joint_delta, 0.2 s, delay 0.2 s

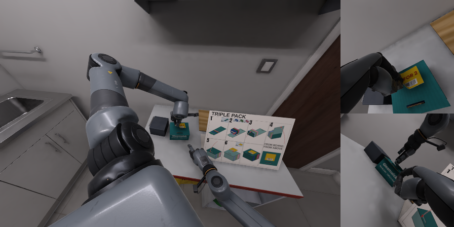R joints 53 17 -98 84 -49 -20 103, 386 256 49, 27 45 -85, 20 84 51, 0, tips 36 77 95, 29 110 120, 6 40 65, -13 37 59. L joints 37 104 -64 114 -125 64 -74, 414 469 110, -4 -4 -100, -40 -92 5, 0, tips 17 -39 123, 24 -50 125, 6 -54 122, -14 -43 56. Torso joints 752. Base. Head 57 43. Camera 96 70 672, 40 61 -68, 84 -55 0

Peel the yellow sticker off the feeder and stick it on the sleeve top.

Rt500500500i500500500m500500500r500500500 L492516496511492470481500t502486495i499508497m500502499r500500500 B500500500
